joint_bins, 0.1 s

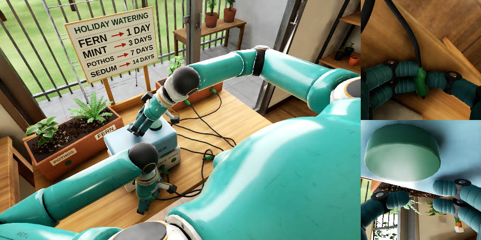R joints 91 38 -64 118 50 -69 -37, 465 104 170, 45 53 -72, -75 66 2, 26, tips 0 -22 129, 12 21 131, -12 21 130. L joints 64 57 -65 139 61 -95 39, 299 158 -2, 5 3 -100, -60 80 -1, 5, tips 0 12 127, 12 -9 129, -12 -11 130. Torso joints 445. Base. Camera 6 221 616, 61 -38 -70, -55 -83 -2

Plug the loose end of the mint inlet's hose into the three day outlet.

128 128 128 128 128 128 128 61 128 128 128 128 128 128 128 128 128 128 131 131 131 130 131 124 0 128 128 128 128 128 129 128 128 128 128 128 128 128
